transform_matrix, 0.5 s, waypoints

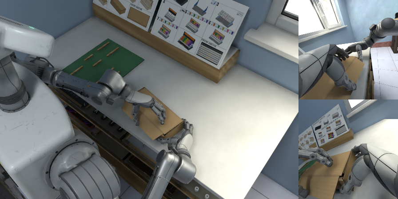R 527 -81 816, 10 89 -45, 99 -10 3, 104, tips 9 -11 131, 24 122 128, 7 120 129, -11 120 127. L 470 -12 858, -6 -44 -90, -67 69 -29, 92, tips 10 3 133, 25 -105 135, 6 -105 135, -11 -106 131. Base. Camera -24 -508 1854, 45 45 -77, 72 -69 1
right matrix: 0.019 0.995 0.100 0.527 0.448 -0.098 0.889 -0.081 0.894 0.028 -0.448 0.816; gripper: 0.104; thumb: 0.009 -0.011 0.131; index: 0.024 0.122 0.128; middle: 0.007 0.120 0.129; ring: -0.011 0.120 0.127
left matrix: -0.744 -0.665 -0.061 0.470 -0.580 0.688 -0.437 -0.012 0.333 -0.290 -0.897 0.858; gripper: 0.092; thumb: 0.010 0.003 0.133; index: 0.025 -0.105 0.135; middle: 0.006 -0.105 0.135; ring: -0.011 -0.106 0.131
base: 0.000 0.000 0.000

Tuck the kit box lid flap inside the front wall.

right matrix: 0.023 0.995 0.098 0.527 0.448 -0.098 0.889 -0.081 0.894 0.023 -0.448 0.816; gripper: 0.101; thumb: 0.008 0.017 0.134; index: 0.024 0.106 0.133; middle: 0.007 0.114 0.130; ring: -0.011 0.116 0.128
left matrix: -0.734 -0.679 0.035 0.467 -0.567 0.583 -0.582 -0.005 0.375 -0.447 -0.812 0.846; gripper: 0.090; thumb: 0.010 0.001 0.133; index: 0.024 -0.105 0.135; middle: 0.006 -0.104 0.135; ring: -0.011 -0.107 0.131
